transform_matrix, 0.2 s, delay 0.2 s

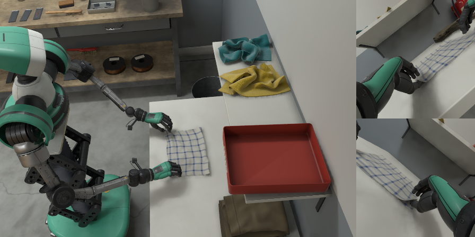R 552 -129 805, 57 18 -80, 76 26 60, 17, tips 15 32 124, 21 64 126, 4 64 125, -13 64 122, -28 66 110. L 525 138 808, 58 -19 -79, -76 24 -61, 13, tips 15 -33 124, 21 -61 126, 4 -60 126, -13 -63 122, -28 -67 110. Base. Camera 590 -1076 2241, 0 67 -74, 100 -6 -6
right matrix: -0.315 0.758 0.571 0.552 0.949 0.262 0.176 -0.129 -0.016 0.597 -0.802 0.805; gripper: 0.017; thumb: 0.015 0.032 0.124; index: 0.021 0.064 0.126; middle: 0.004 0.064 0.125; ring: -0.013 0.064 0.122; little: -0.028 0.066 0.110
left matrix: -0.300 -0.756 0.582 0.525 -0.954 0.235 -0.187 0.138 0.004 -0.611 -0.792 0.808; gripper: 0.013; thumb: 0.015 -0.033 0.124; index: 0.021 -0.061 0.126; middle: 0.004 -0.060 0.126; ring: -0.013 -0.063 0.122; little: -0.028 -0.067 0.110
base: 0.000 0.000 0.000

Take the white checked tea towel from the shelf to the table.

right matrix: -0.316 0.766 0.560 0.551 0.949 0.263 0.175 -0.130 -0.013 0.587 -0.810 0.809; gripper: 0.028; thumb: 0.015 0.024 0.124; index: 0.021 0.068 0.125; middle: 0.004 0.069 0.125; ring: -0.012 0.069 0.122; little: -0.028 0.069 0.109
left matrix: -0.300 -0.769 0.565 0.523 -0.954 0.241 -0.179 0.139 0.002 -0.593 -0.805 0.812; gripper: 0.028; thumb: 0.015 -0.025 0.124; index: 0.021 -0.069 0.125; middle: 0.004 -0.068 0.126; ring: -0.013 -0.068 0.122; little: -0.028 -0.070 0.109
